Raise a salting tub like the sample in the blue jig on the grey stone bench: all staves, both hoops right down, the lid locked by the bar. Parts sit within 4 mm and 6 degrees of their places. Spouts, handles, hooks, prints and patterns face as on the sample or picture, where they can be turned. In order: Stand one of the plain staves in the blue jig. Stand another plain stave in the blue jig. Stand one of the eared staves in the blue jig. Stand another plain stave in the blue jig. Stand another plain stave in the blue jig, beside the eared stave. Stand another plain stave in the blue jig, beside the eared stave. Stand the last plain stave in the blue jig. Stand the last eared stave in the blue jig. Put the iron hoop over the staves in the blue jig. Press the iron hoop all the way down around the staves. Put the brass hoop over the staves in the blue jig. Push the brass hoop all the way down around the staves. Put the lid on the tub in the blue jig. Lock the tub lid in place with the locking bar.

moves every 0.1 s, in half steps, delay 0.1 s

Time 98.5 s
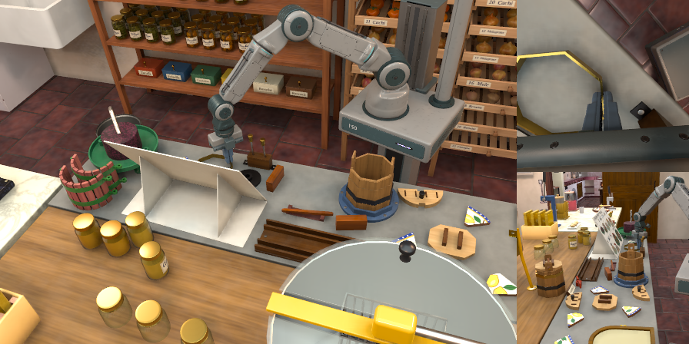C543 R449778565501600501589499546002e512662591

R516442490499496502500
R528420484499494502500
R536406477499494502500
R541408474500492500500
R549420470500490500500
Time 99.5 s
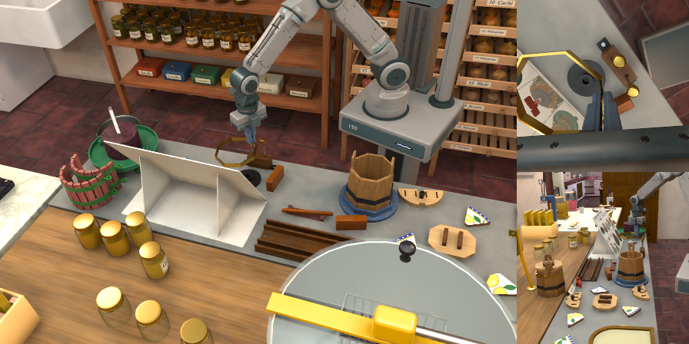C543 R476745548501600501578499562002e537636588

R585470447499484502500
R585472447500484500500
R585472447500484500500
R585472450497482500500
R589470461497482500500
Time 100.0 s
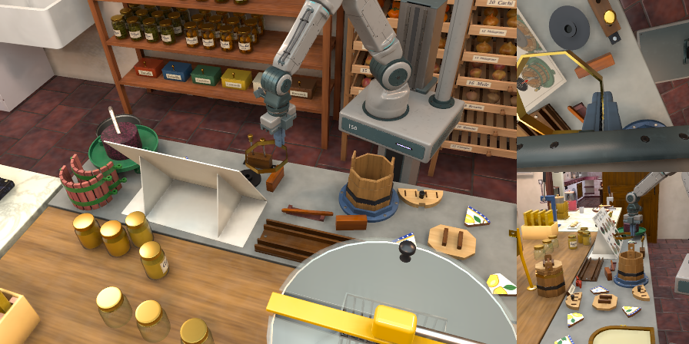C543 R497738535501600501569499573002e549630585

R593470471500484500500
R596470481500484500500
R598472488499484502500
R597472492499484502500
R599474491498484499500
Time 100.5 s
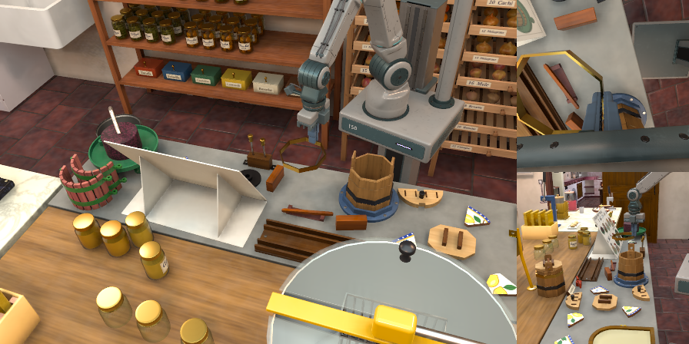C543 R523730529500600501556499583002e567623586

R600480489498482499500
R599488491500482500500
R601494490500484500500
R601496490498484499500
R596498491497484500500
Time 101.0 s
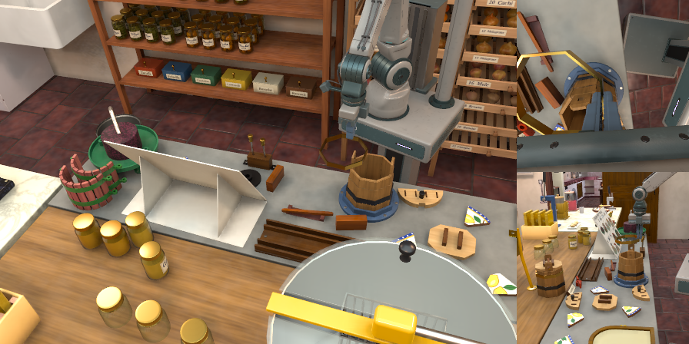C543 R553727526501600501541499591002e587619591

R586498491497486500500
R561498494
R534498496498498499500
R514498498
hold
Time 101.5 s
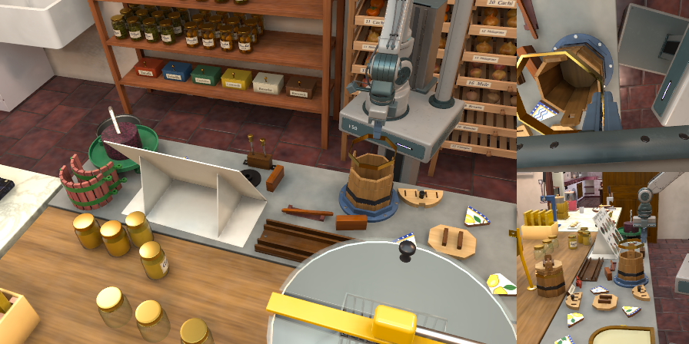C543 R568727524501600501534499594002e594619593

hold
hold
R498504499495498503500
R500512497491498505500
R501524498490500503500
R500536500
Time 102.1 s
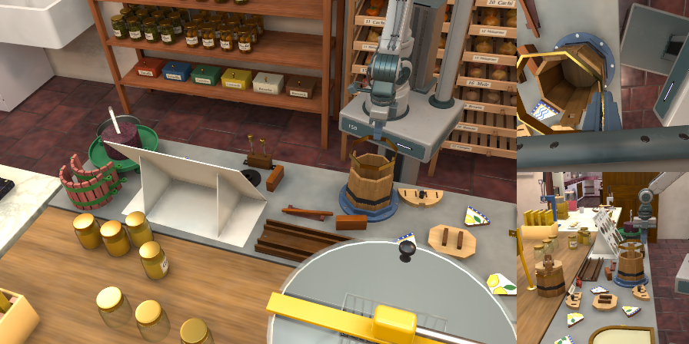C543 R568729524499600497534503594002e594619593

R498542499497500500500
R498542499
R500534500
R500526500
R500518500
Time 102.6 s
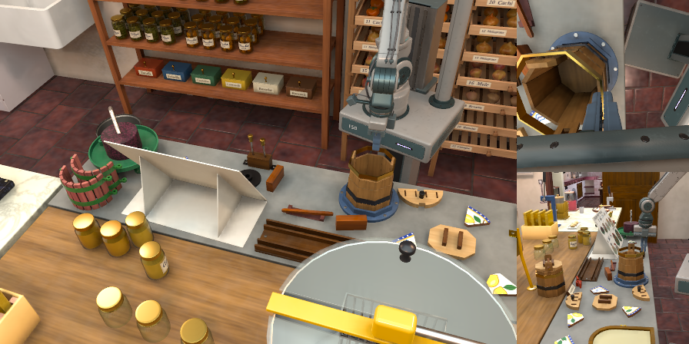C543 R568740524499600496534504594002e585620588

R500512500
R500504500
hold
hold
R500500500500500500524
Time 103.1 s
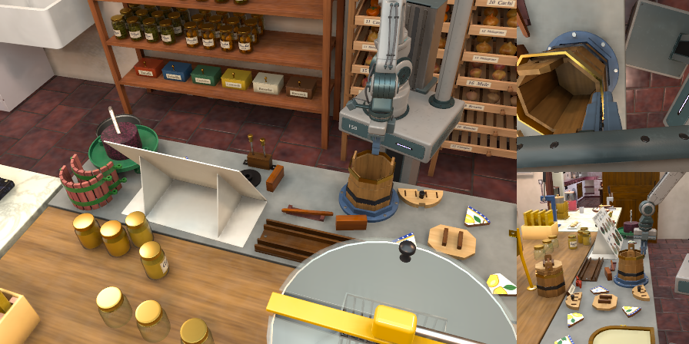C543 R568742524499600496534504594002e583620587

hold
hold
hold
R501498493500504500540
R500492477501510498540e477502490
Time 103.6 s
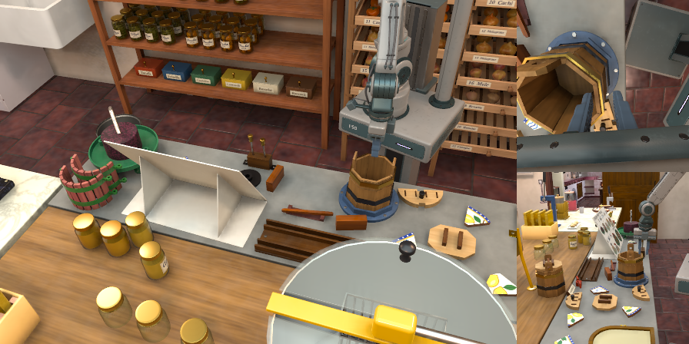C543 R568742524499600496534504594041e583620586

R499486453501516498540
R497486432503524500540
R488490440504530498539
R469498471502532497500
R454504507501530498500
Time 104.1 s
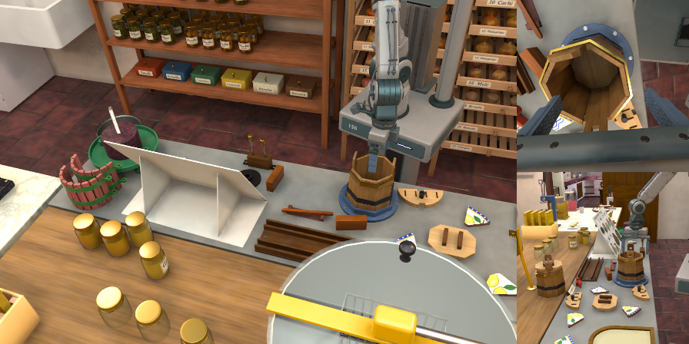C543 R566740511500600499553501585110e573623578

R444508530503526500500
R450508532503520500500
R467508523
R485504513500504500500
hold
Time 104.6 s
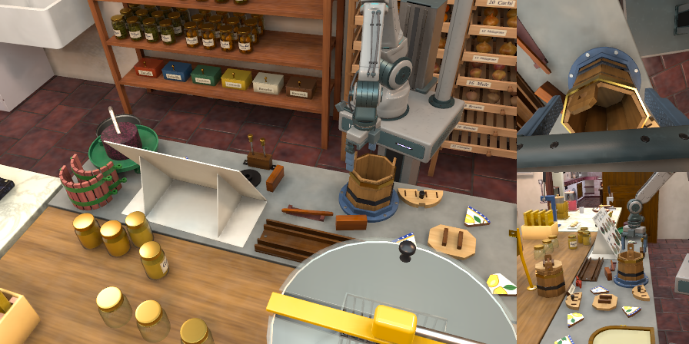C543 R554742517501600500567499574110e571623580

hold
R498500499
hold
R501500498
R502500497
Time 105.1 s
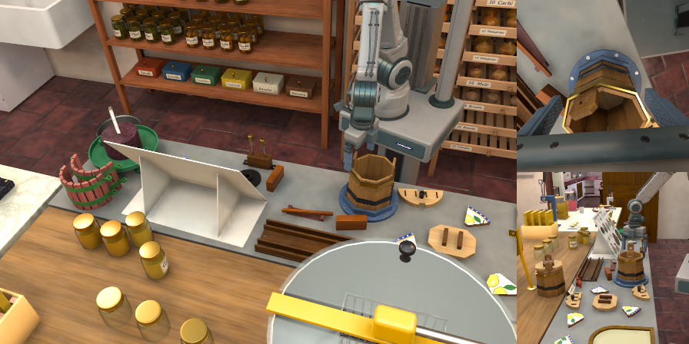C543 R554742517500600500568499574110e571623580

R502500494
R502500494
R505502494
R507506495
R505510497
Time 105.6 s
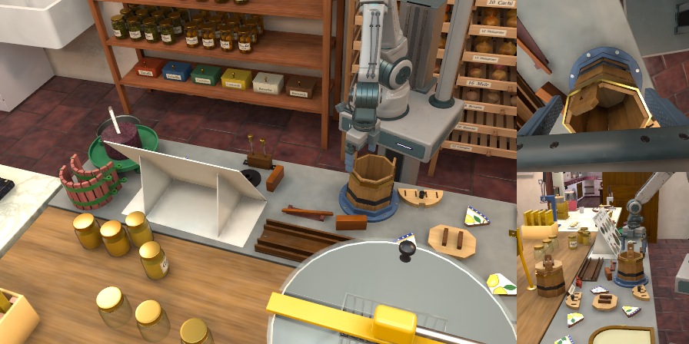C543 R555742515500600500567499574110e570623579

R503514500
R502516501
R499516504
R496520505
R496526505
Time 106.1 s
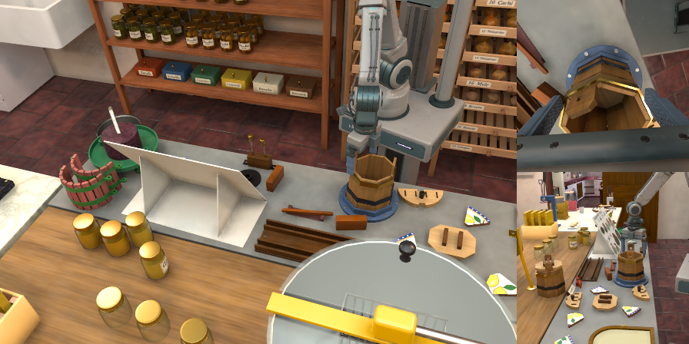C543 R556745516501600501568499574110e568624577

R499526502
R498522499
R497518498
hold
R496504502
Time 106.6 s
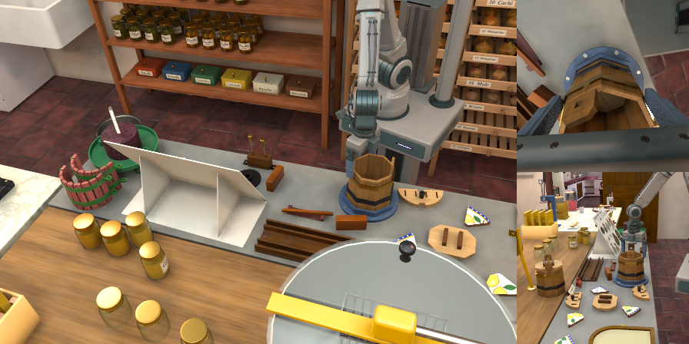C543 R556748516501600501568499574110e567625575

R498490503
R493474505
R491462508
R494468508
R496484502
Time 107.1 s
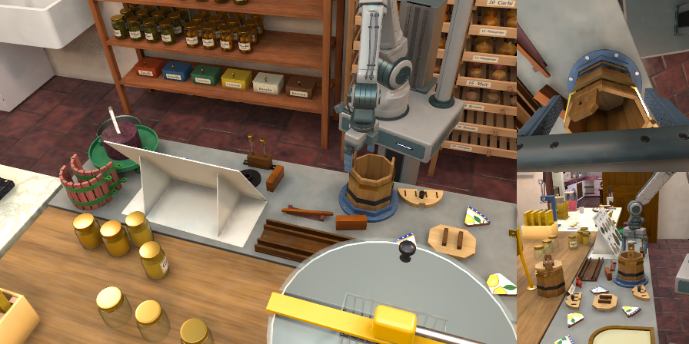C543 R554742517500600500568499574110e571623580

hold
R500500500
hold
hold
R504504495
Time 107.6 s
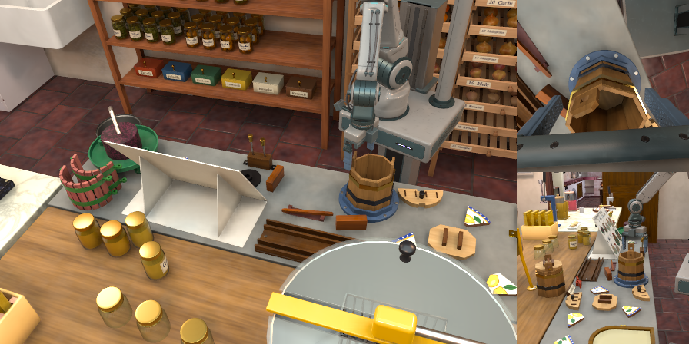C543 R554741517500600500568499574110e572623580

R508510493
R508516493
R507522495
R504526498e477510487
R500526500
